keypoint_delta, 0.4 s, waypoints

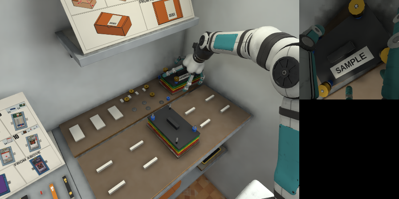R 177 558 740, -23 90 36, 49 43 -76, 152, tips 0 -84 147, 113 -37 129, 49 68 147, -50 68 147, -113 -37 129. Base. Camera 648, -1 70 71, 100 1 0

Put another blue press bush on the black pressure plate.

R511464466498489504493502509t500500500i500500500m500500500r500500500l500500500 B500500500
